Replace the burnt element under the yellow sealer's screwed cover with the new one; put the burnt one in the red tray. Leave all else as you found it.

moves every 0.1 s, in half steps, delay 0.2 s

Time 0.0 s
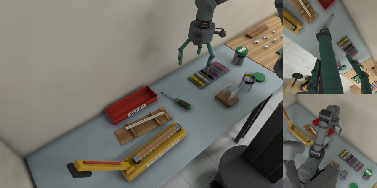C548 R559661441500600500439500579128e605559416

hold
B503500500
B509500500
B518500500
B528500500
B537500500
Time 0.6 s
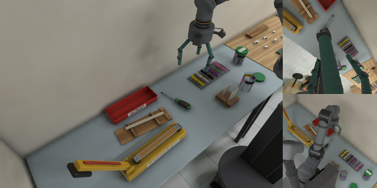C548 R558660440500600500439500579128e603559415

B544500500
B551499500
B557499500
B563500500
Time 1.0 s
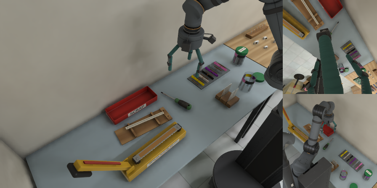C548 R544661430500600500439500579128e591559406

B566500500
B568500500
B569500500
B569499500
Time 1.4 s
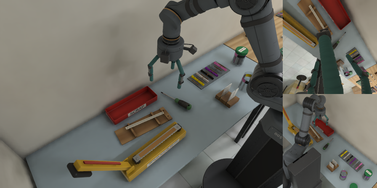C548 R521661413500600500439500579128e570559390

B567499500
B565500500
B562500500
B557500500
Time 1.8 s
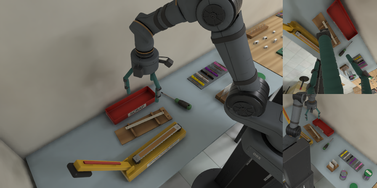C548 R497661395500600500439500579128e546559372

B550500500
B543499500
B536500500
B527500501
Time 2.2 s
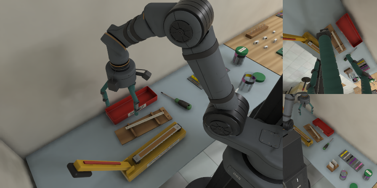C548 R478661381500600500439500579128e526559357

B518499501
B509500500
hold
hold
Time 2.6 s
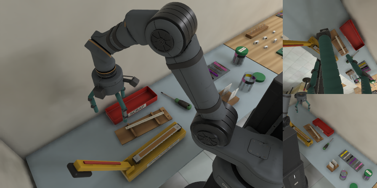C548 R469661374500600500439500579128e515559350

hold
hold
hold
R500504500
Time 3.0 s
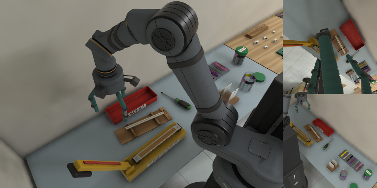C548 R470661375500600500439500579128e515559350

R502512501e500514500
R500526500e500528500
R498538499e500538500
R500548500e497542501
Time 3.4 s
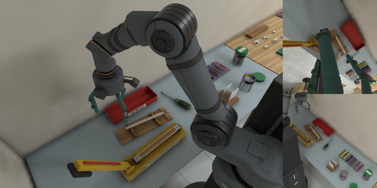C548 R470663375500600500439500579128e515560350

R500550500e497544501
R500548500e499544502
R500542500e500542500
R500540500e500540500
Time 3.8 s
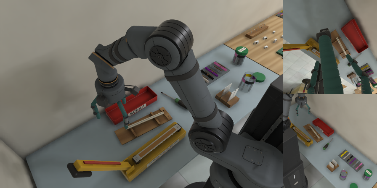C548 R469673374500600500439500579128e514569350

R500540500e500540500
R500540500e500540500
R500540500e500540500
R500538500e500540500
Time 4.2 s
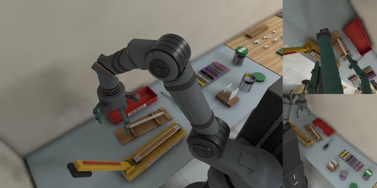C548 R469682375500600500439500579128e514578350

R500538500e501540498
R500538500e500540500
R500540500e500540500
R500540500e500540500
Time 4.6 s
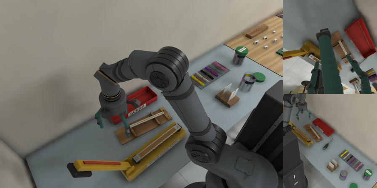C548 R469691374500600500439500579128e514587350

R500534500e503540499
R500522500e505532498
hold
hold
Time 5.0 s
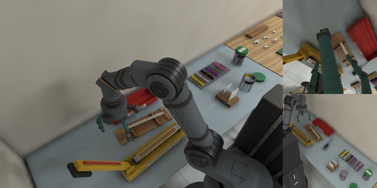C548 R469699374500600500439500579128e515595350

hold
hold
hold
hold
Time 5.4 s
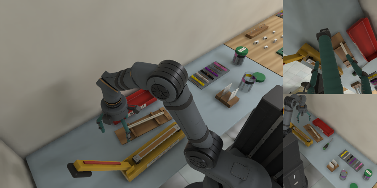C548 R469699375500600500439500579128e515597349

R501502503500504500500
R505502507498512499500
R512502513497524501500
R519504521496536503500
R524506528494548504500
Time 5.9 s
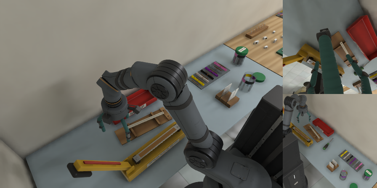C548 R470699375500600499444501583128e515597350

R529506535492560503500
R536506539490574502500
R544506542489584503500
R549508545487592503500
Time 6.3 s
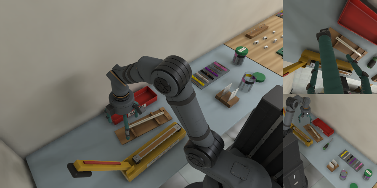C548 R476700382497600495482505598128e518597354

R553508550486602502500e530502524
R559506552485610503500
R563506552483616503500
R571504554481620502500
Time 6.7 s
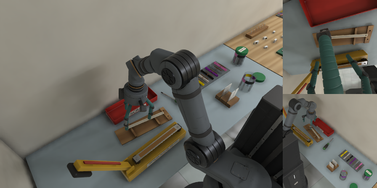C548 R487702393489599489553515584128e524597361

R576504554479626503500
R580504550478630504500
R585504550475630505500
R589504545474630507500
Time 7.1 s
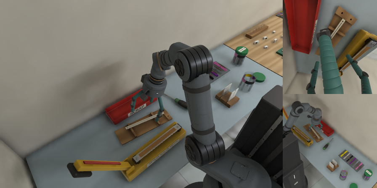C548 R502703404476597490597524504128e535597366

R591502542473628509500e549500500
R592500536472626511500
R593502529472622511500
R594502528473616513500
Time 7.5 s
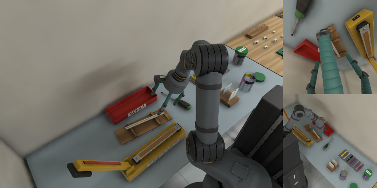C548 R522704414465594500553520418128e547597369

R590500521475610514500
R587500515477602515500e537502485
R580502510481592515500
R574502504481582515500
